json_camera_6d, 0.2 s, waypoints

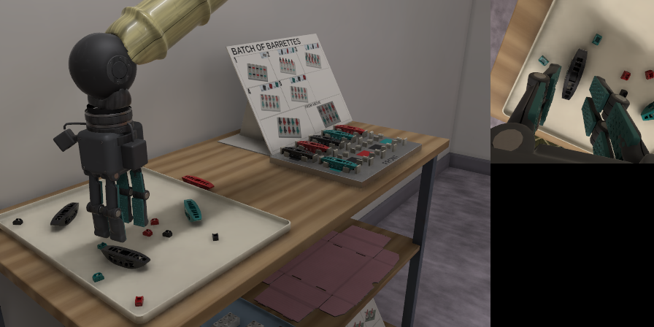R -188 85 711, 1 93 36, 43 -33 84, 40. Base. Camera 411, -1 -93 -35
{"arm": {"position": [-0.188, 0.085, 0.711], "rotation": [-0.901, -0.149, 0.407, 0.433, -0.328, 0.839], "gripper": 0.040}, "base": [0.000, 0.000, 0.000]}

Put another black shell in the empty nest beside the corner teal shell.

{"arm": {"position": [-0.187, 0.119, 0.728], "rotation": [-0.901, -0.151, 0.408, 0.435, -0.328, 0.839], "gripper": 0.040}, "base": [0.000, 0.000, 0.000]}
